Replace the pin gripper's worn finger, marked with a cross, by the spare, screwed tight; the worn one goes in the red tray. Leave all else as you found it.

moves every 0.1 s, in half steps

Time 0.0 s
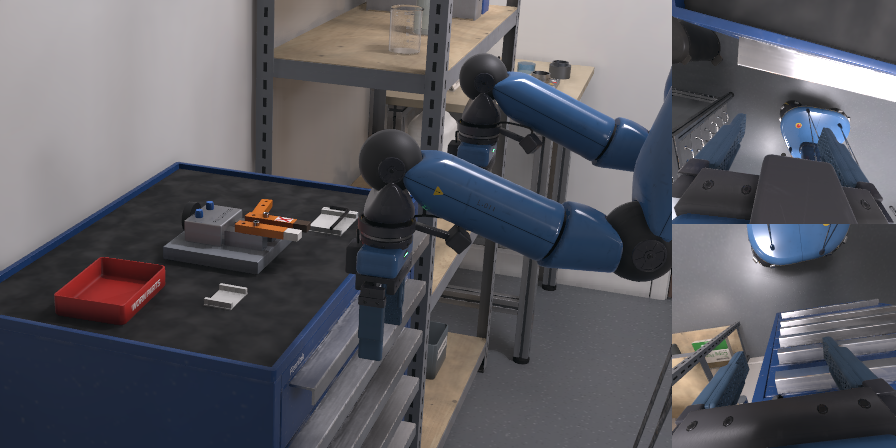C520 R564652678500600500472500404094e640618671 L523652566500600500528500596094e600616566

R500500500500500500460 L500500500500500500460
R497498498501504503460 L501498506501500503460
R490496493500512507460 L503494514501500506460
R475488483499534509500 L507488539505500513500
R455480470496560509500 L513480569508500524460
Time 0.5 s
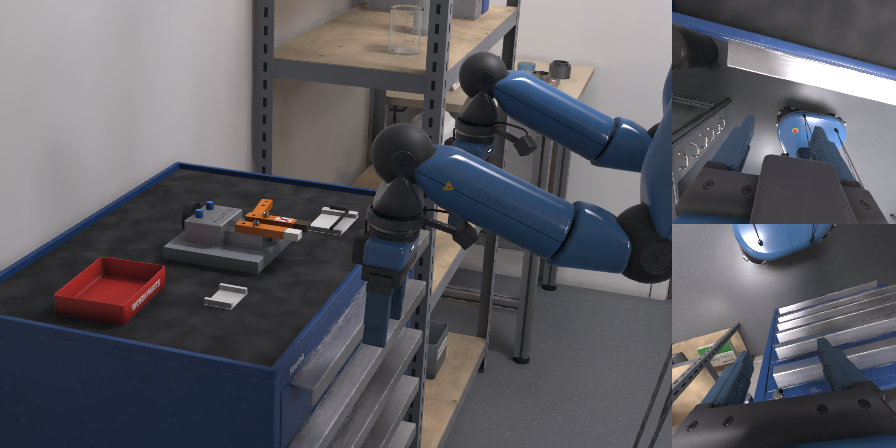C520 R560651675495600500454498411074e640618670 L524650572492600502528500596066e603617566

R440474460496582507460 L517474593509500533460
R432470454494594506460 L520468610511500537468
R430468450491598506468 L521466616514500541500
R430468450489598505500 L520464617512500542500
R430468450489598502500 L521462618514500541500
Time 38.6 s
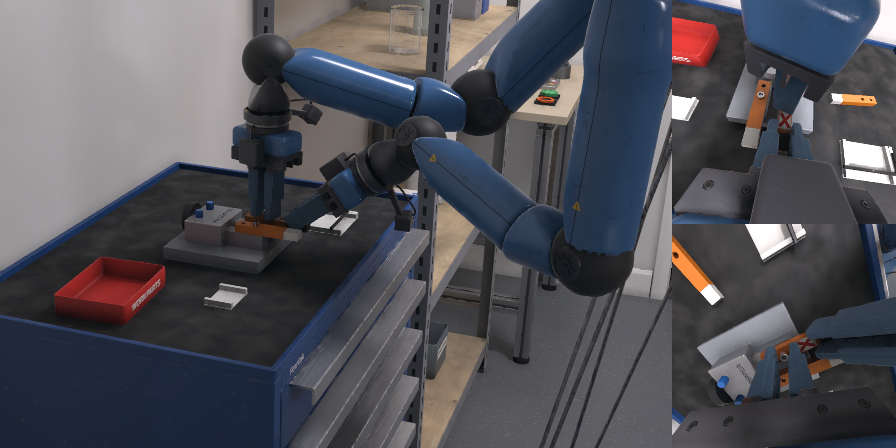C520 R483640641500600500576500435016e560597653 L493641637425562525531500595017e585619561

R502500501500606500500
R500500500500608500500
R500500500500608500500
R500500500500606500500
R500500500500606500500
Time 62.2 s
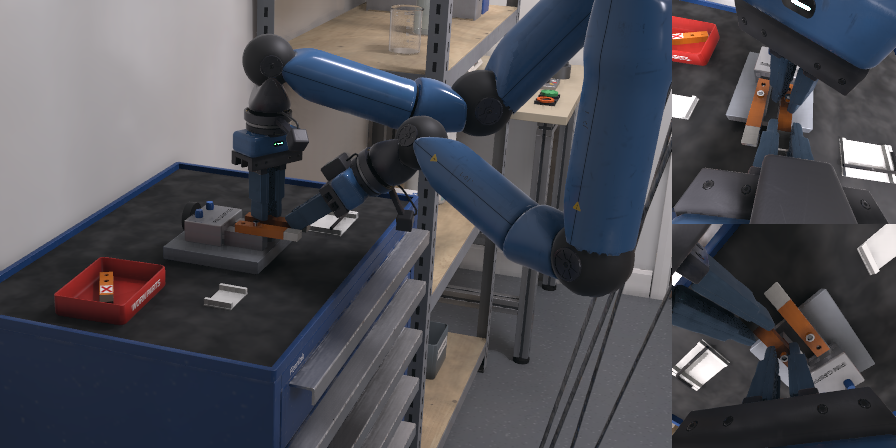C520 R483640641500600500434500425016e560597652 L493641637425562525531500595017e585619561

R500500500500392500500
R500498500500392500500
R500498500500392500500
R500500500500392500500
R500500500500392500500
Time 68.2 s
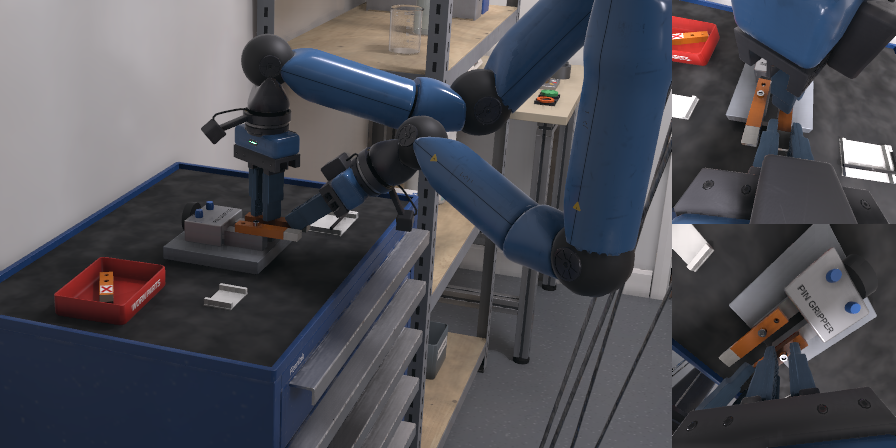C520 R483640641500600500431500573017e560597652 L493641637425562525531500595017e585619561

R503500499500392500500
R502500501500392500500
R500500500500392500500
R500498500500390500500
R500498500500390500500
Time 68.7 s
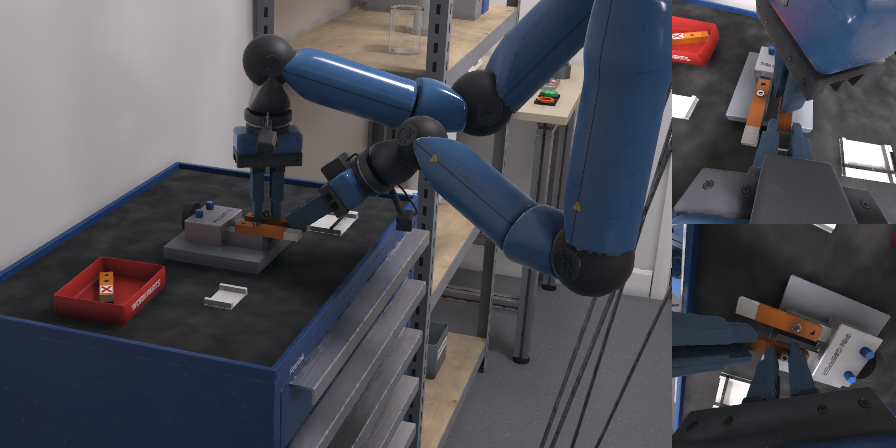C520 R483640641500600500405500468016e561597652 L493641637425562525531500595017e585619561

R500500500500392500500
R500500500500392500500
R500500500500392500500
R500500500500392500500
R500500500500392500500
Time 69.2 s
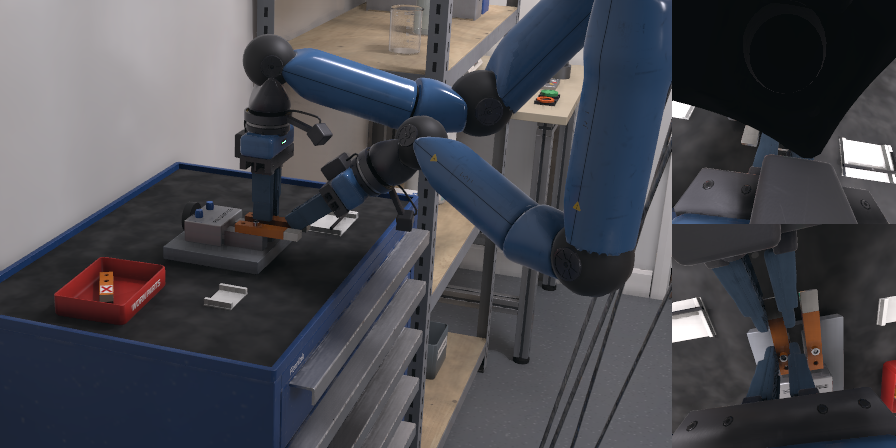C520 R483640641499600500479500402016e561597653 L493641637425562525531500595017e585619561

R500498500502390501500
R500498500502390501500
R500500500501392498500
R500500500501392498500
R500498500500390500500
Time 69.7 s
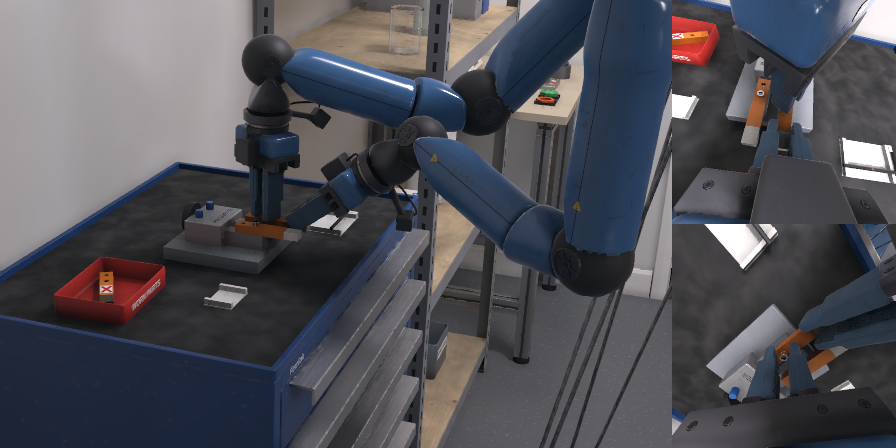C520 R483640641500600500566500425016e560597653 L493641637425562525531500595017e585619561

R502498501500390500500
R502500501500392500500
R500500500500392500500
R500500500500392500500
R500498500500392500500
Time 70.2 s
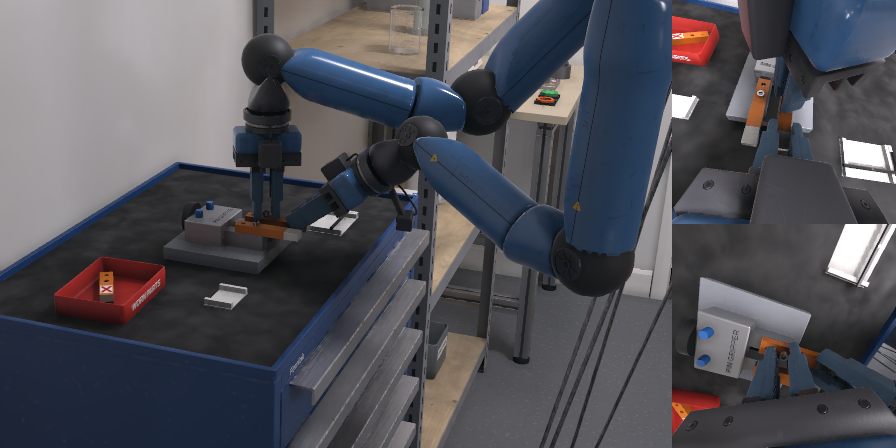C520 R483640641500600500596500529016e560597653 L493641637425562525531500595017e585619561

R500498500500392500500
R500498500500392500500
R500500500500390500500
R500500500500390500500
R500500500500400500500
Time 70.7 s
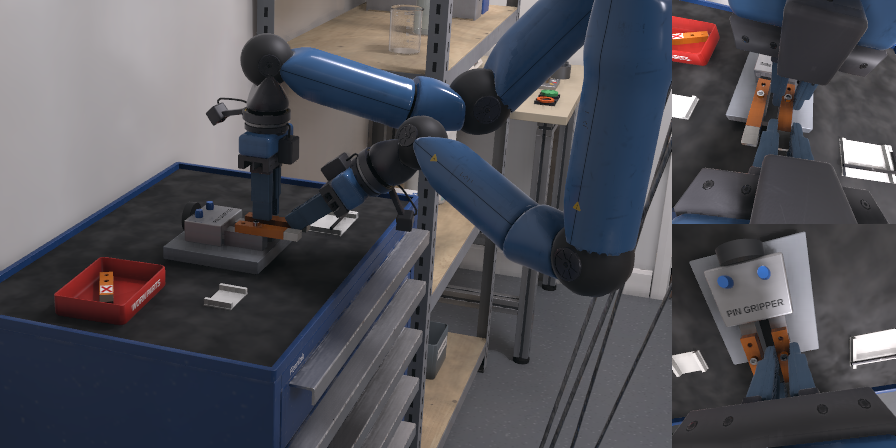C520 R483640641501600500525500597016e560597652 L493641637425562525531500595017e585619561

R500500500500438500500
R500500500499478502500
hold
R502498501500500500500
hold
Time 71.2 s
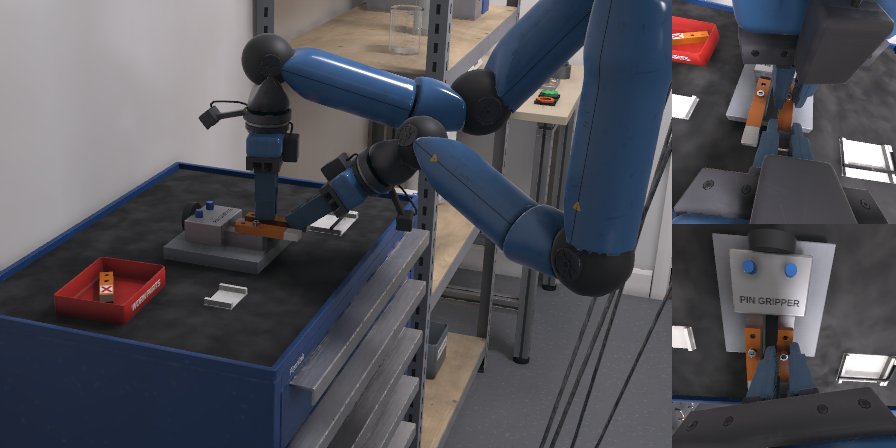C520 R483640641500600500506500600016e560597653 L493641637425562525531500595017e585619561

R500500500500502500484
R500500500500506500500
R500500500500516500500
R500500500500552500500
R500500500500588500500
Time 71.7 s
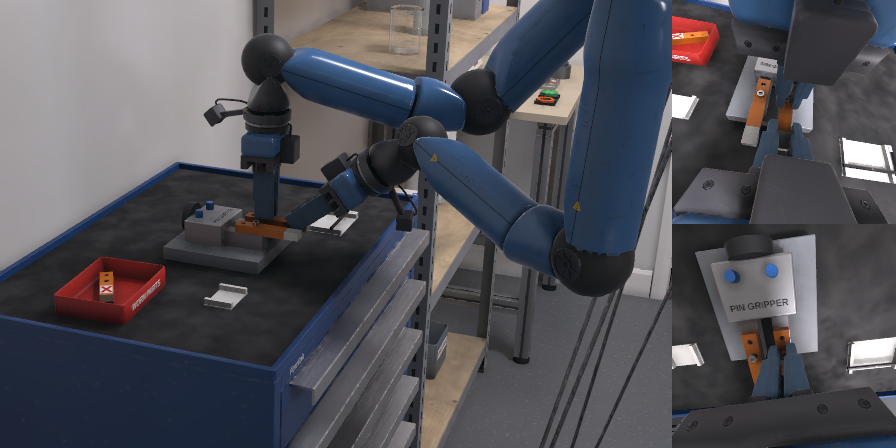C520 R483640641500600500526500597009e560597653 L493641637425562525531500595017e585619561

R500500500500604500500
R500500500500608500500
R500500500500610500500
R500500500500610500500
R500500500500608500500
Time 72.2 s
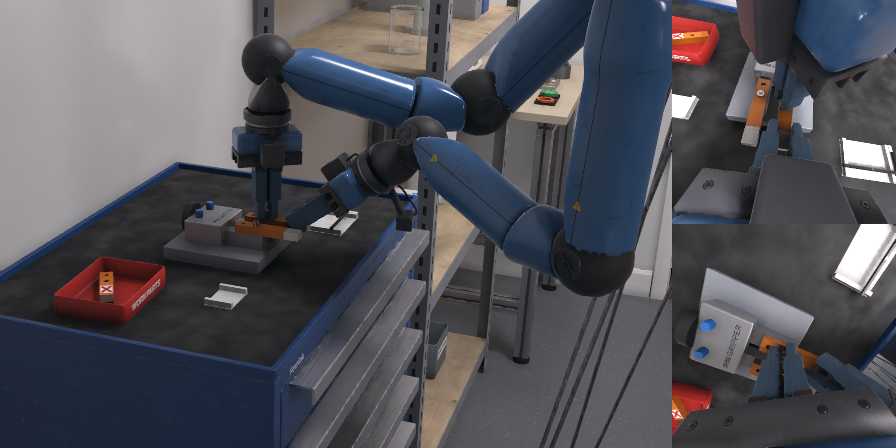C520 R483640641500600500598500519009e560597653 L493641637425562525531500595017e585619561

R500500500500608500500
R500500500500608500500
R500500500500608500500
R500500500500610500500
R502500501500610500500
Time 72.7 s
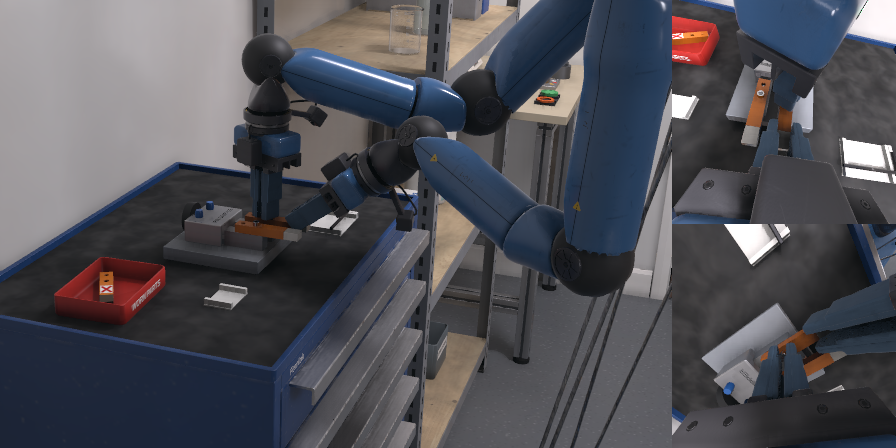C520 R483640641500600500574500432009e560597653 L493641637425562525531500595017e585619561

R502500501500608500500
R502500501500608500500
R502500501500608500500
R503500499500608500500
R501500498500610500500
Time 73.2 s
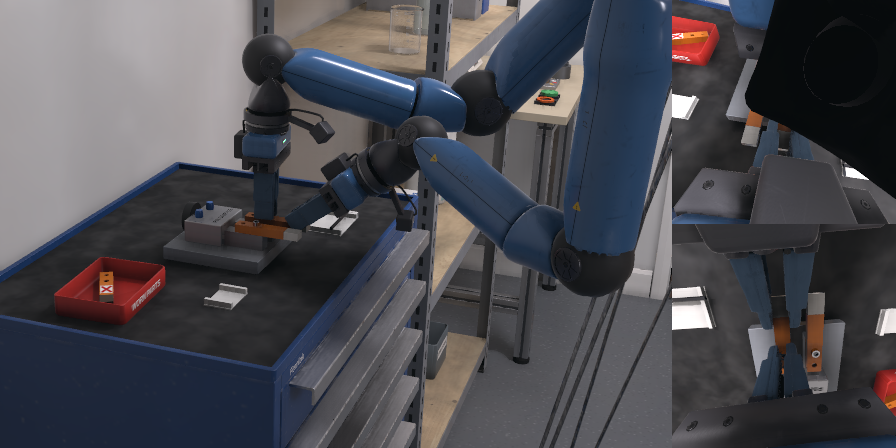C520 R483640641500600500480500402009e560597653 L493641637425562525531500595017e585619561

R501500498500610500500
R503500499500608500500
R503500499500608500500
R501500498500608500500
R501500498500608500500
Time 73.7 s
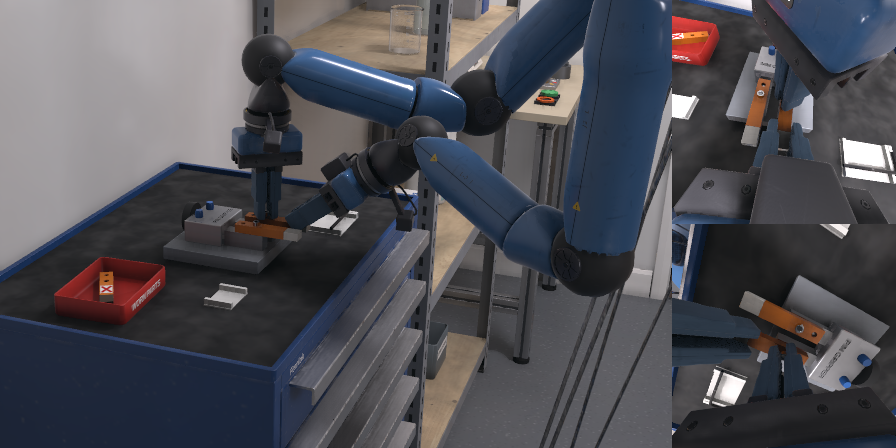C520 R483640641500600501403500478009e560597652 L493641637425562525531500595017e585619561

R501500498500608500500
R501500498500610500500
R501500498500610500500
R501500498500608500500
R501500498500608500500
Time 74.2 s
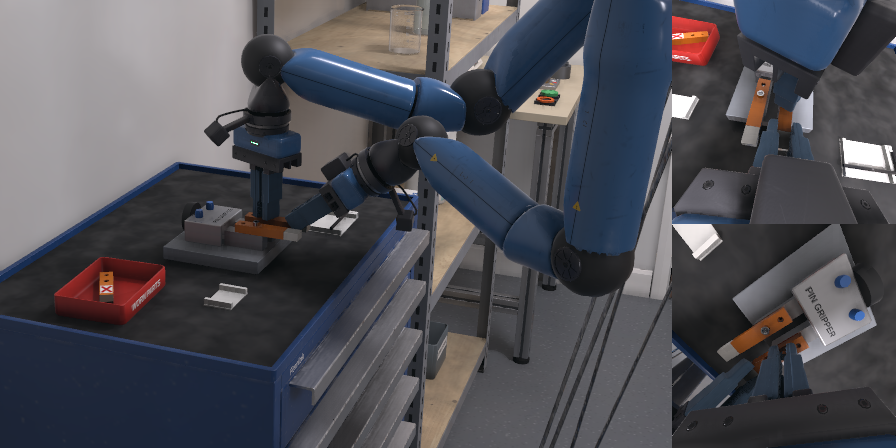C520 R483640641500600501424500565009e560597652 L493641637425562525531500595017e585619561

R501500498500602500500
R501500498500564500500
hold
hold
hold
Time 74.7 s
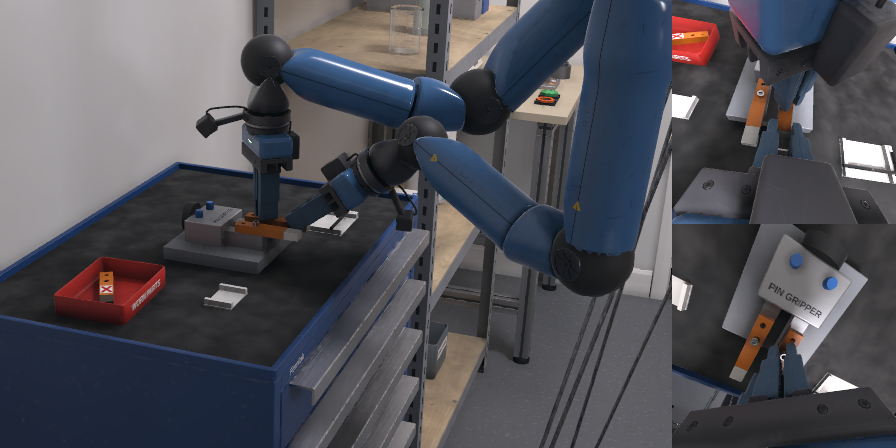C520 R483640641501600501464500593009e560597652 L493641637425562525531500595017e585619561

R500500500499494502514
R500500500499484502507
R500500500500448500500
R500500500500410500500
R500500500500394500500
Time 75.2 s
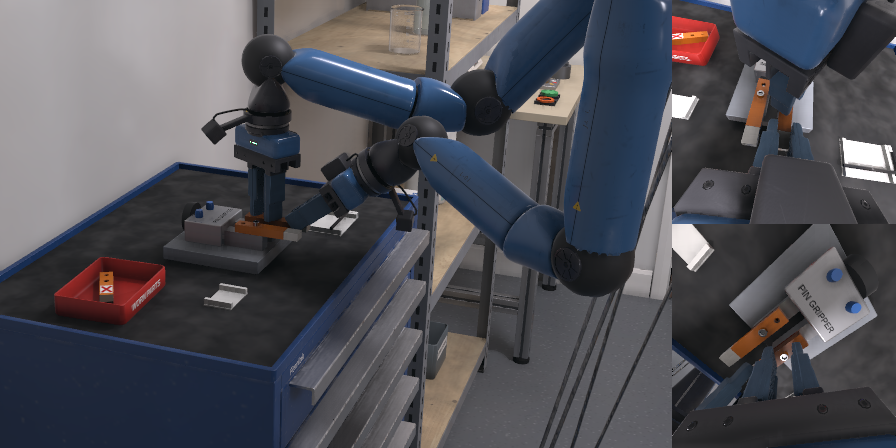C520 R483640641500600500424500565016e560597652 L493641637425562525531500595017e585619561

R500500500500392500500
R500500500500390500500
R502500501500390500500
R502498501500392500500
R500498500500392500500
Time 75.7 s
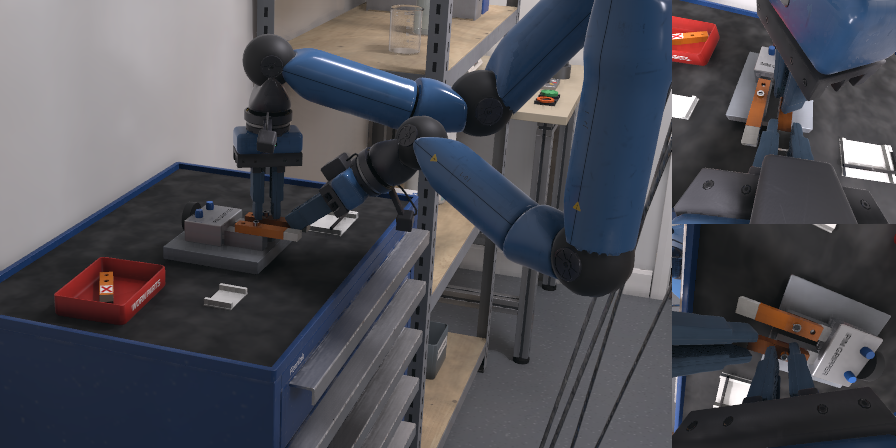C520 R483640641500600500405500468016e561597653 L493641637425562525531500595017e585619561

R500500500500392500500
R500500500500392500500
R500500500500390500500
R500498500500390500500
R500498500502392501500
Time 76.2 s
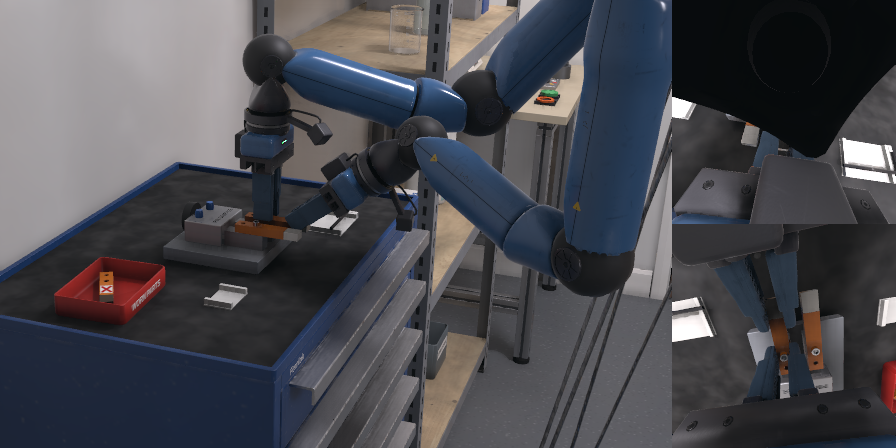C520 R483640641500600500469500405016e561597653 L493641637425562525531500595017e585619561

R500498500502392501500
R500500500500392500500
R500500500500392500500
R500500500500390500500
R500500500501390498500
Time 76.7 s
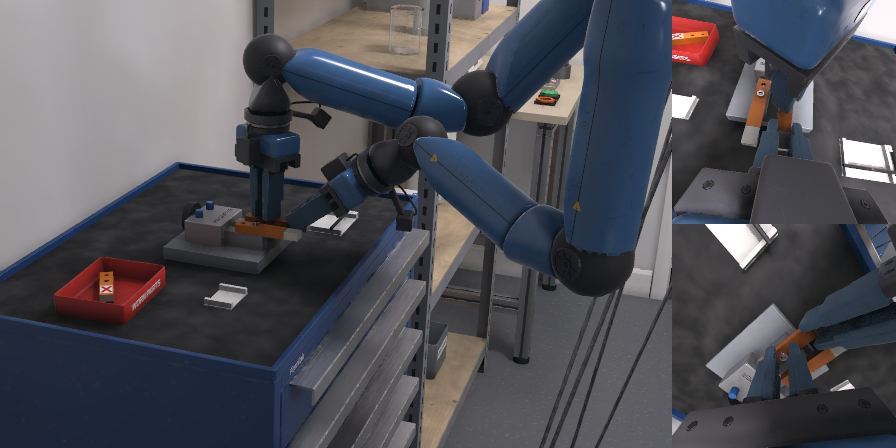C520 R483640641500600499574500432016e561597653 L493641637425562525531500595017e585619561

R500498500500392500500
R500498500500392500500
R502500501502392501500
R500500500500392500500
R500500500500392500500
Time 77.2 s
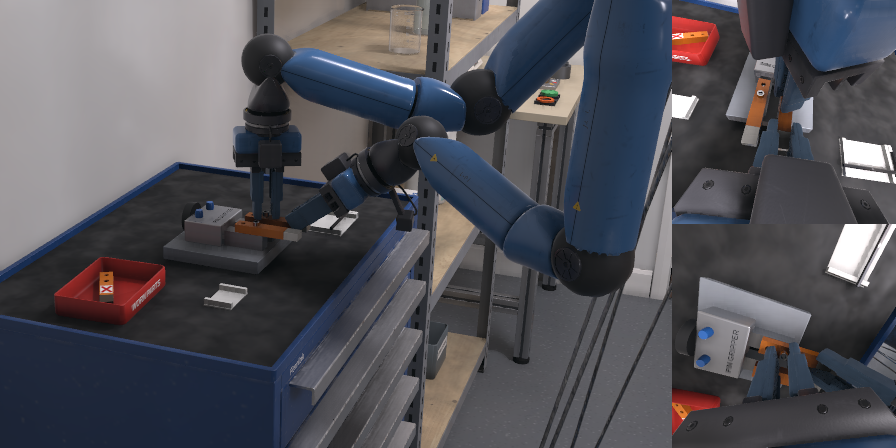C520 R483640641500600500598500518016e560597653 L493641637425562525531500595017e585619561

R500498500500390500500
R503500499500390500500
R500498500500392500500
R500500500500392500500
R500500500500398500500
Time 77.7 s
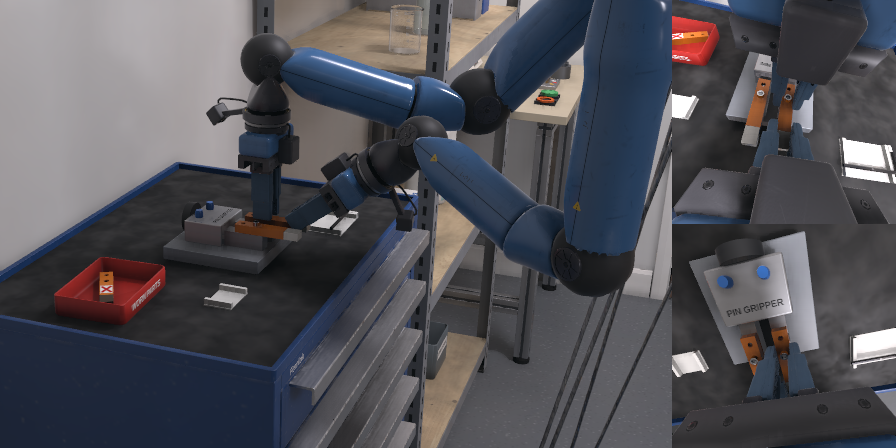C520 R483640641501600500534500594016e560597652 L493641637425562525531500595017e585619561

R500500500500436500500
hold
hold
hold
R502500501499504502484
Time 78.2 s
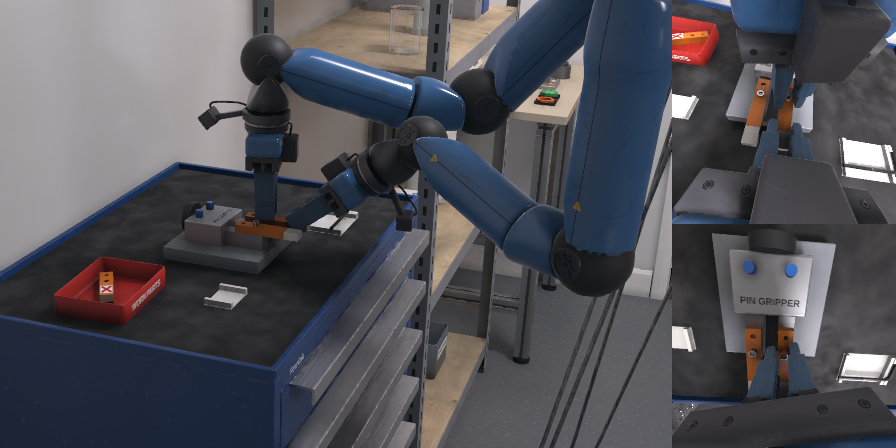C520 R483640641501600500507500600016e560597652 L493641637425562525531500595017e585619561

R502500501499516502500
R500498500500552500500
R500498500500590500500
R500498500500606500500
R500498500500608500500
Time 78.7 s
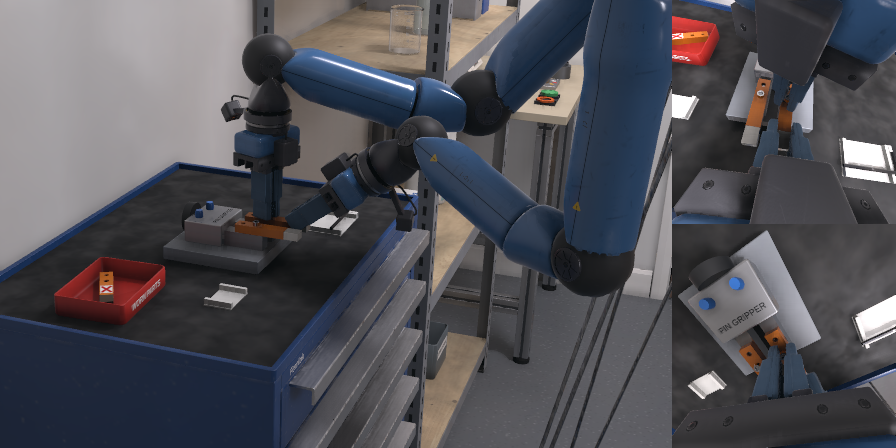C520 R483640641500600500569500572008e560597653 L493641637425562525531500595017e585619561

R500498500500608500500
R500498500500608500500
R500498500500608500500
R502498501500608500500
R502498501500610500500
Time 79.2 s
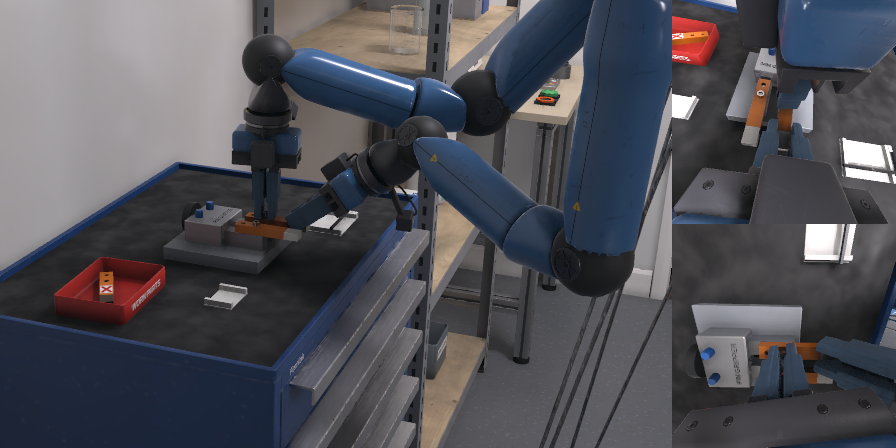C520 R483640641500600500598500478008e560597653 L493641637425562525531500595017e585619561

R502498501500610500500
R502498501500608500500
R502498501500608500500
R502500501500610500500
R502500501500610500500
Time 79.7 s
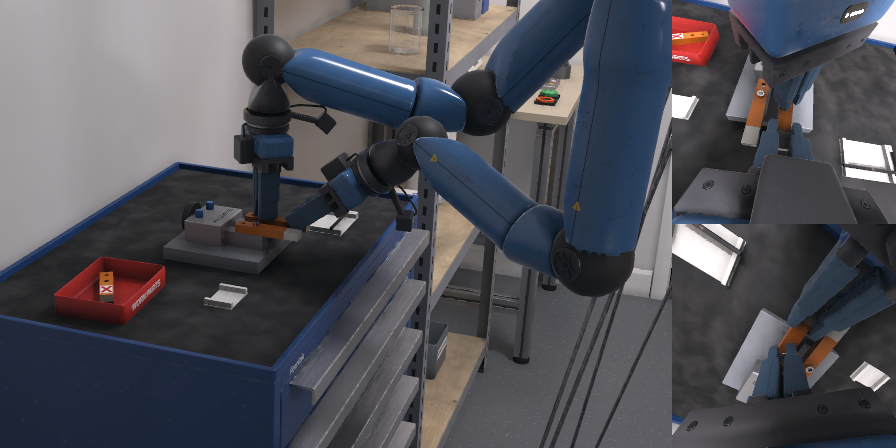C520 R482640641499600500540500408008e560597652 L493641637425562525531500595017e585619561

R503500499500608500500
R503500499500608500500
R503500499500608500500
R503500499500608500500
R503500499500608500500
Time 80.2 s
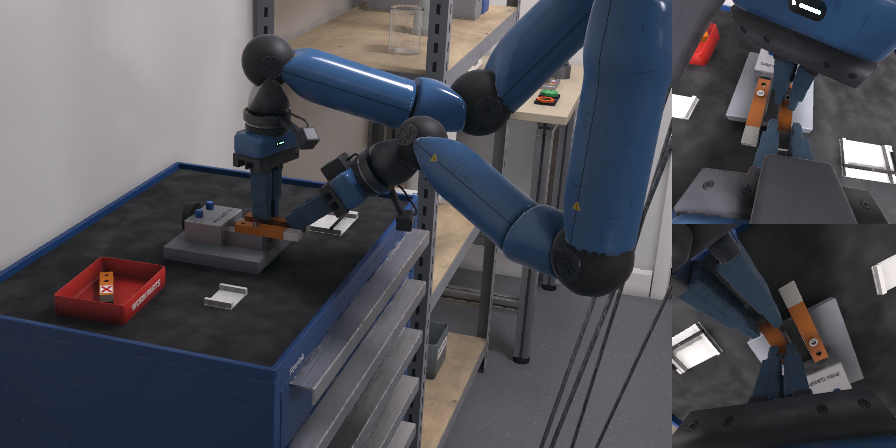C520 R483640641500600501434501425008e560597652 L493641637425562525531500595017e585619561

R503500499499608502500
R503500499499610502500
R503500499498610499500
R501500498498608499500
R501500498500608500500
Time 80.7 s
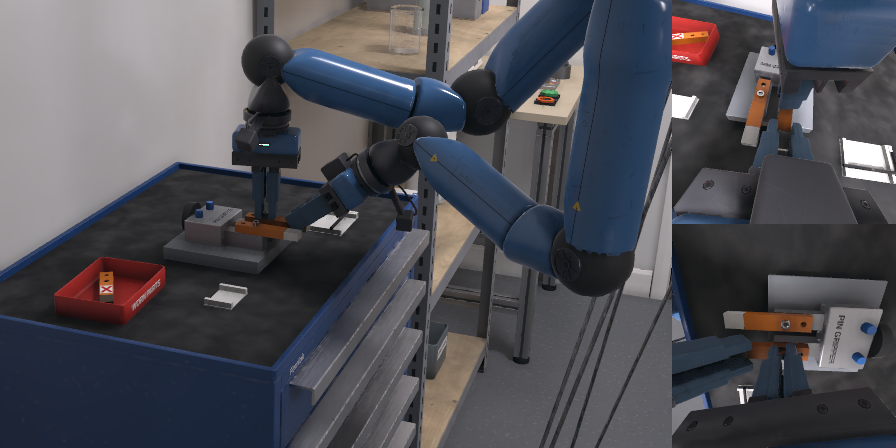C520 R483640641500600500402500519008e560597653 L493641637425562525531500595017e585619561

R501500498500608500500
R501500498500608500500
R501500498500608500500
R501500498500602500500
R501500498500564500500
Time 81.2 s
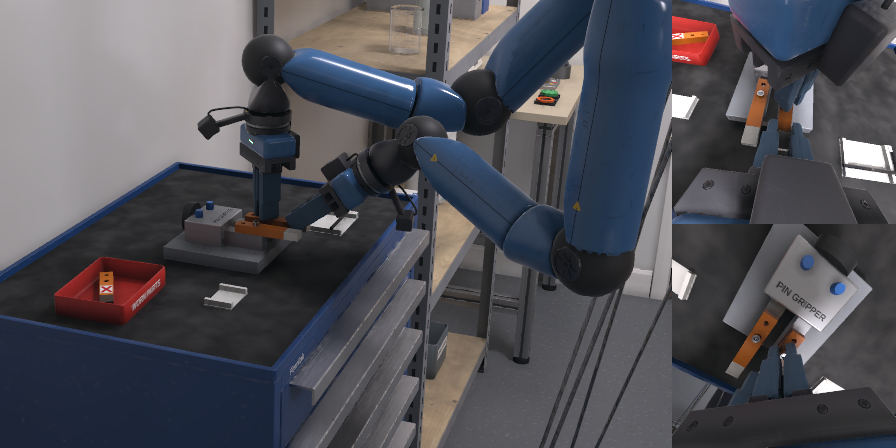C520 R483640641500600500460500591008e560597653 L493641637425562525531500595017e585619561

hold
R500500500500504500500
hold
hold
R500500500500494500514
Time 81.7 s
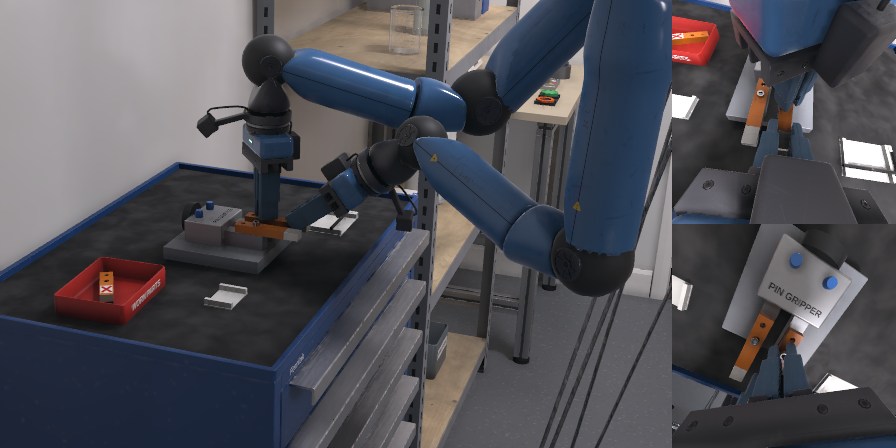C520 R483640641500600500464500593008e560597653 L493641637425562525531500595017e585619561

R500500500500484500507
R500500500500448500500
R500500500500410500500
R500500500500394500500
R500500500500392500500
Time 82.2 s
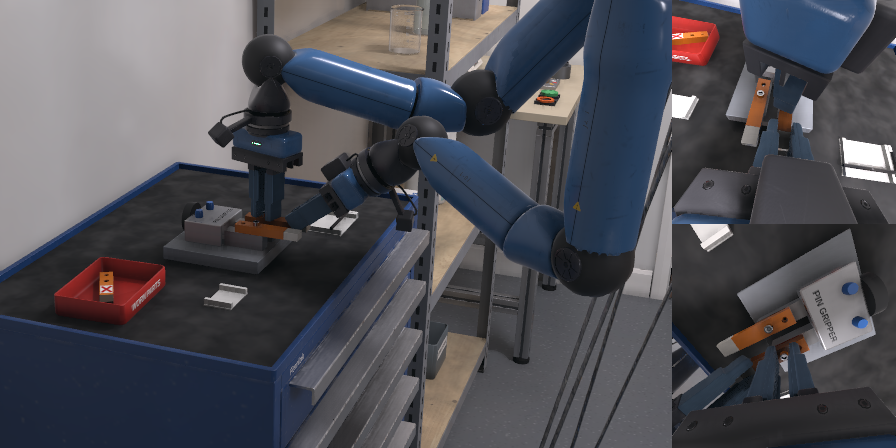C520 R483640641500600500412500548015e560597652 L493641637425562525531500595017e585619561

R500500500500392500500
R500500500500392500500
R502500501501392498500
R502498501500392500500
R500498500500390500500
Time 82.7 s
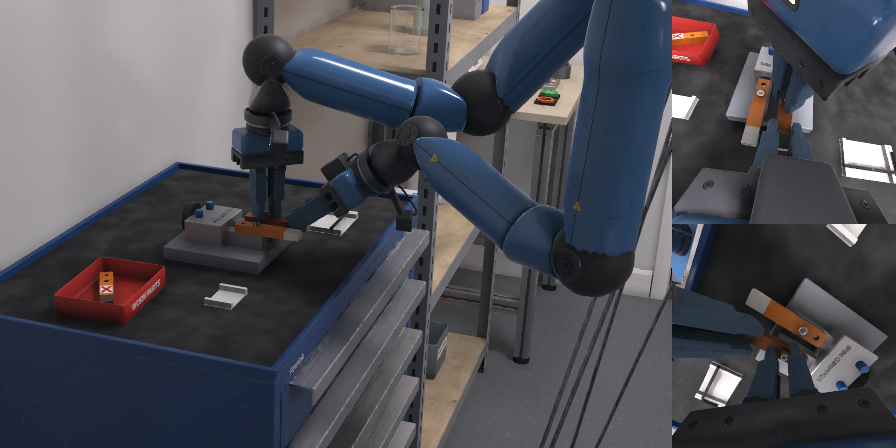C520 R483640641500600500414500450015e560597653 L493641637425562525531500595017e585619561

R500500500500390500500
R500500500500392500500
R500500500500392500500
R500498500500390500500
R500498500500390500500
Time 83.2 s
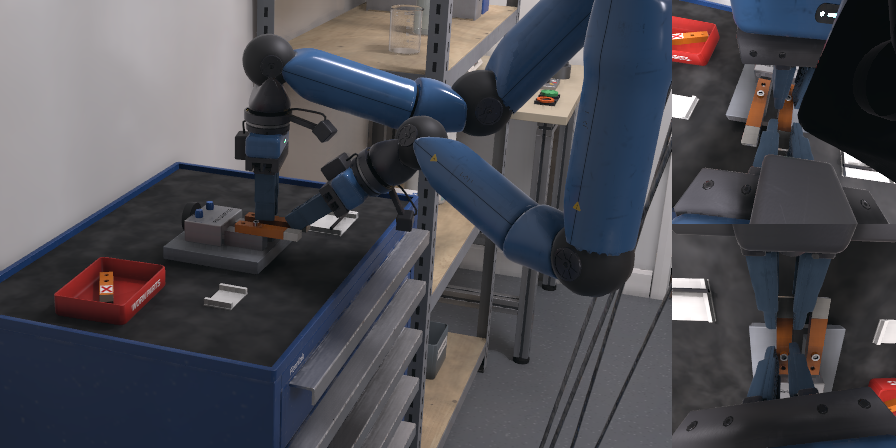C520 R483640641500600500489500401015e561597653 L493641637425562525531500595017e585619561

R500498500500392500500
R500500500500392500500
R500500500500392500500
R500500500500390500500
R500498500500390500500
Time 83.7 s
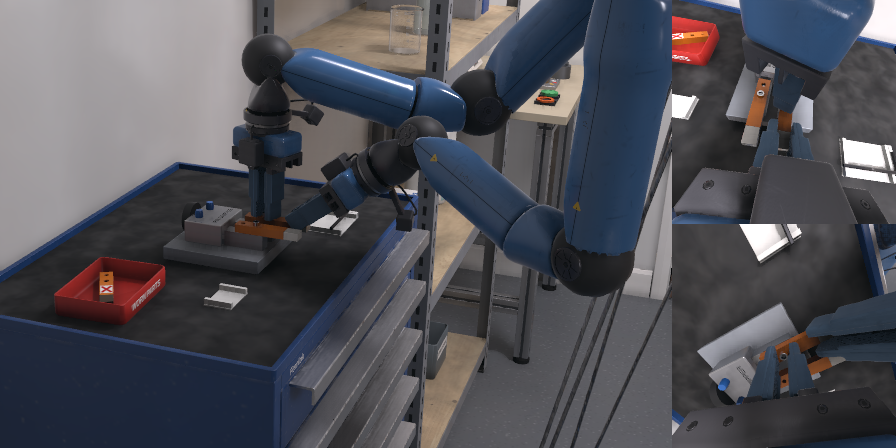C520 R483640641500600499586500449015e560597653 L493641637425562525531500595017e585619561

R500498500500392500500
R500500500500392500500
R502500501499392502500
R502498501499392502500
R500500500502392501500
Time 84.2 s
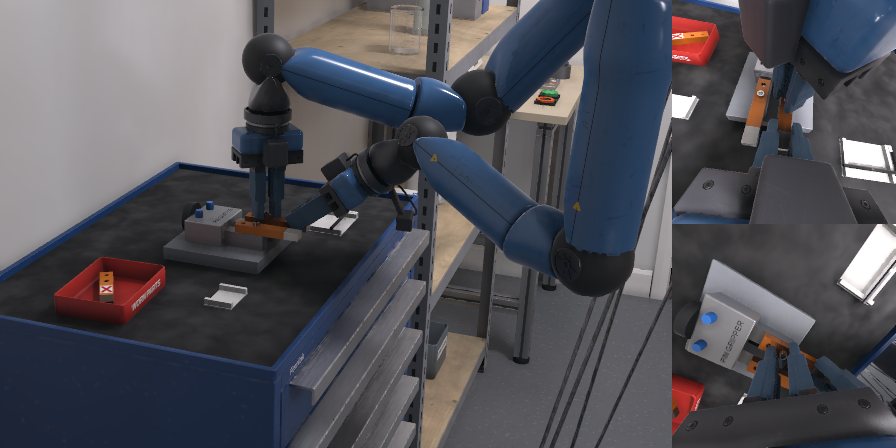C520 R483640641500600499588500547015e560597653 L493641637425562525531500595017e585619561

R500500500502390501500
R500498500500390500500
R500498500500392500500
R500500500500400500500
R501500498500438500500
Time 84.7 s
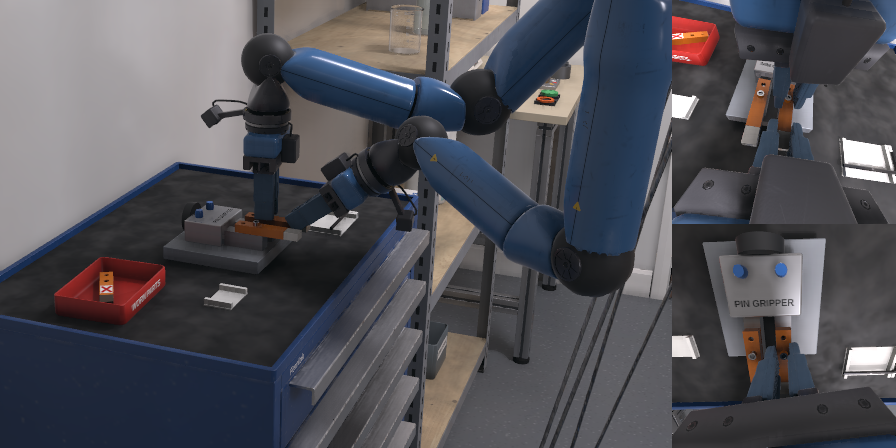C520 R483640641501600500511500599015e560597653 L493641637425562525531500595017e585619561

R500500500500478500500
hold
hold
R500498500500506500484
R500498500500516500500
